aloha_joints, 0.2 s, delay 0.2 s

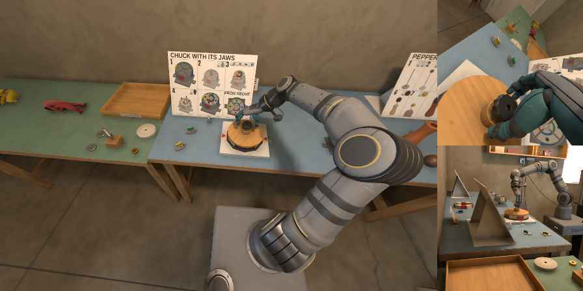R joints 50 28 58 95 14 60 -81, 480 81 953, -1 1 -100, 21 98 1, 58, tips 12 4 105, 18 74 105, 3 74 105. Torso joints 467. Base. Camera 13 165 1430, 59 5 -81, 8 -100 0
[0.864, 0.494, 1.019, 1.650, 0.247, 1.046, -1.406, 0.72, 0.012, 0.004, 0.105, 0.018, 0.074, 0.105, 0.003, 0.074, 0.105, 0.467, 0.000, 0.000, 0.000]

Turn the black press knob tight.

[0.839, 0.481, 1.027, 1.665, 0.253, 1.022, -1.379, 0.73, 0.013, 0.003, 0.105, 0.018, 0.075, 0.105, 0.003, 0.076, 0.105, 0.467, 0.000, 0.000, 0.000]
